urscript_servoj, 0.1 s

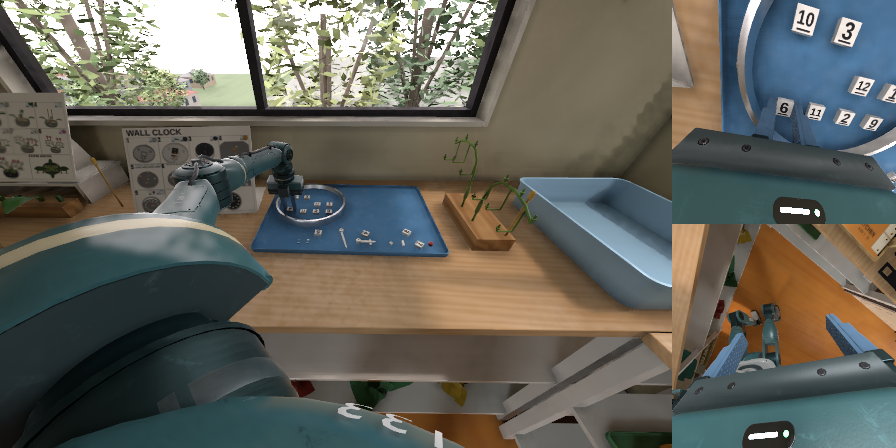R joints 153 58 -115 100 -53 114 -137, 350 -312 404, 0 0 -100, 0 -100 0, 110. L joints 69 66 -73 41 85 -77 17, 459 663 26, 7 6 -100, 67 -74 0, 21. Torso joints 329. Base. Head 45 38. Camera 91 61 489, 56 56 -62, 71 -71 0
servoj([2.6622, 1.0143, -2.0003, 1.7420, -0.9296, 1.9882, -2.3986]) # right
rq_move(0) # right
servoj([1.1959, 1.1512, -1.2705, 0.7211, 1.4823, -1.3427, 0.2960]) # left
rq_move(206) # left
set_torso([0.329])
set_base([0.000, 0.000, 0.0000])
set_head([0.7856, 0.6644])

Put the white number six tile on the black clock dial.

servoj([1.3073, 1.2019, -1.3409, 0.7990, 1.4937, -1.4160, 0.3221]) # left
rq_move(233) # left
